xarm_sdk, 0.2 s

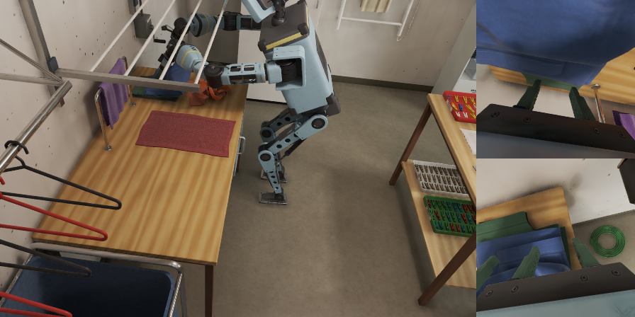R 739 -110 906, 46 0 -89, -2 -100 -1, 64. L 741 70 887, 54 1 -84, 1 100 1, 56. Base. Camera 175 1843 1994, 4 -73 -69, -99 -11 6
right.set_servo_cartesian([738.9, -110.0, 905.9, -179.0, -27.5, -1.5])
right.set_gripper_position(498)
left.set_servo_cartesian([741.1, 69.8, 886.7, 179.1, 32.4, 179.2])
left.set_gripper_position(434)
base.move(0.0, 0.0, 0.0)

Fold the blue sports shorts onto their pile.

right.set_servo_cartesian([738.1, -109.6, 906.0, -179.1, -27.7, -1.5])
left.set_servo_cartesian([741.0, 69.9, 886.7, 179.3, 32.6, 179.4])
